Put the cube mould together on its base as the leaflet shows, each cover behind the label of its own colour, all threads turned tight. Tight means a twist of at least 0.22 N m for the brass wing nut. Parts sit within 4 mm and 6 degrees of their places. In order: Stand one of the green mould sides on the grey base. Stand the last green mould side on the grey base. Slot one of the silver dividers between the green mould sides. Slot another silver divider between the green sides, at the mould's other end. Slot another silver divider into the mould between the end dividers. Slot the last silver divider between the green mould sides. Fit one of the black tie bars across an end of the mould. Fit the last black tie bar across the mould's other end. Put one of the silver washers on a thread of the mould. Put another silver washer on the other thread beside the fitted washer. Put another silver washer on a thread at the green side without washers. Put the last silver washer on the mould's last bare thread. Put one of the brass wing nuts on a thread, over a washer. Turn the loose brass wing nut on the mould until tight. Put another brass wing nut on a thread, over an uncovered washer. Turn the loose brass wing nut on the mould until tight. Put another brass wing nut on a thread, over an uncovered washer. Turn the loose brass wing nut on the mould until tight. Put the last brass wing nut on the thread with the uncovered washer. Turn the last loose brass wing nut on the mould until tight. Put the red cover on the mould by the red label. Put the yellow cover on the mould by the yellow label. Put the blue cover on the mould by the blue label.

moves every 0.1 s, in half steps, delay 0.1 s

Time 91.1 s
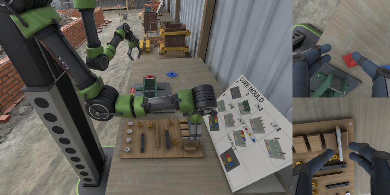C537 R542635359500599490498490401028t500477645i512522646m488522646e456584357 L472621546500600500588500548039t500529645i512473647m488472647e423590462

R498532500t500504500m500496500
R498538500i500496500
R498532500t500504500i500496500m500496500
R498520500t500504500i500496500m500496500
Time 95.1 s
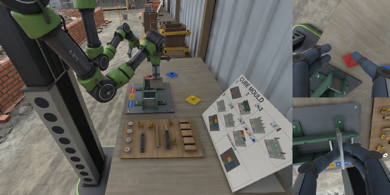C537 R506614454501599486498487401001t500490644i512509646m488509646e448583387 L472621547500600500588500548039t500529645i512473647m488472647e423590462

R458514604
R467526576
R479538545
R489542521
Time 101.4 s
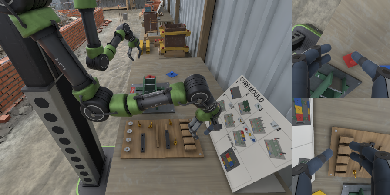C537 R549627353493600498403493478031t500475645i512524647m488524646e451586358 L472621546500600500588500548039t500529645i512473647m488472647e423590462

hold
hold
R500500502
hold
R498500502
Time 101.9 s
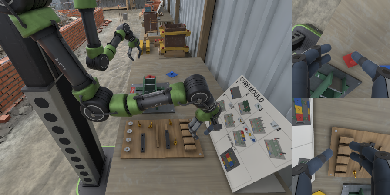C537 R549627353493600498403493478031t500475645i512524647m488524646e451586358 L472621546500600500588500548039t500529645i512473647m488472647e423590462

hold
hold
B499503497
B495513490
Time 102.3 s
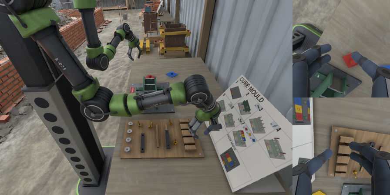C537 R549628353493600498403493478031t500475645i512524647m488524646e450586358 L472621546500600500588500548039t500529645i512473647m488472647e423590463

B489526479
B485539468
B482549461
B480555457
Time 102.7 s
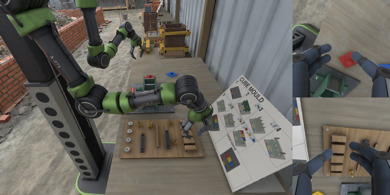C537 R540628355493600499401493485031t500475645i512524647m488524646e443586365 L477621553500600500591500541039t500529645i512473647m488472647e422590471

B479556455
B480553456
B482546462
B486536470
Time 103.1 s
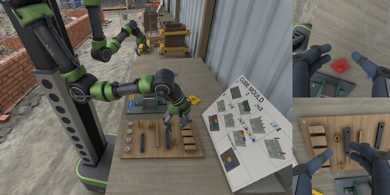C537 R523627364493600499400493498031t500475645i512524647m488524646e429586385 L486622568500600499596500529039t500529645i512473647m488472647e422590493

B491524480
B496510491
hold
hold
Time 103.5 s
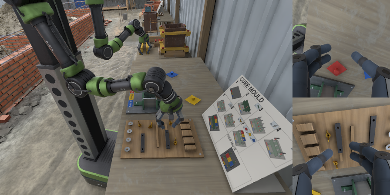C537 R517627366493600500400493503031t500475645i512524647m488524646e423586394 L491622572500600499597500524039t500529645i512473647m488472647e422590502

hold
hold
hold
hold
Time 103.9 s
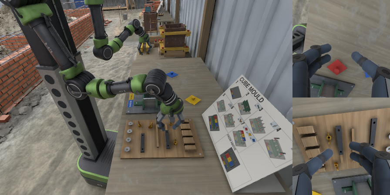C537 R517628365493600500400493503031t500475645i512524647m488524646e423586394 L491621571500600500597500524039t500529645i512473647m488472647e422590502

hold
hold
hold
hold
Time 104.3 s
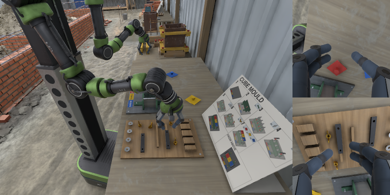C537 R517628366493600500400493503031t500475645i512524647m488524646e423586394 L491621572500600500597500524039t500529645i512473647m488472647e422590503

hold
R472514502
R444534505500498500500
R416554505
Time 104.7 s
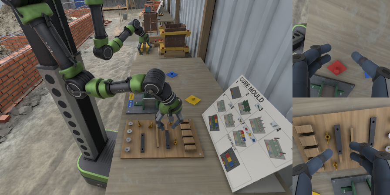C537 R515629366493600500400493503031t500475645i512524647m488524646e422586395 L491621572500600500597500524039t500529645i512473647m488472647e422590502

R402562504500498500500
R394566504500498500500
R395566506
R412558505500498500500
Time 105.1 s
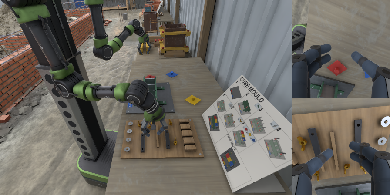C537 R495642367493600500400493502031t500475645i512524647m488524646e403590401 L491621572500600500597500524039t500529645i512473647m488472647e422590502

R430546506500498500500
R458526502
hold
R494502500
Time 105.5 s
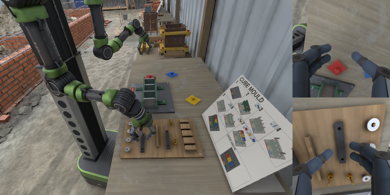C537 R486648367493600500400493501031t500475645i512524647m488524646e395590405 L491621572500600500597500524039t500529645i512473647m488472647e422590503

hold
hold
R498514502t500502500i500498500m500499500
R498530502t500510497i500492498m500493498
R498536502t500503500i500498500m500499500
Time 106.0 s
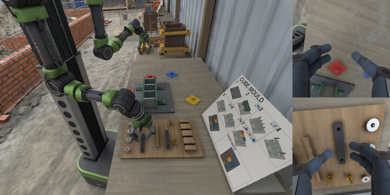C537 R486649367493600500400493501030t500476645i512523647m488524646e395590405 L491621572500600500597500524039t500529645i512473647m488472647e422590503

R498530500t500511497i500492498m500492498
R498516500t500497501i500502501m500501501
R498508500t500497501
hold
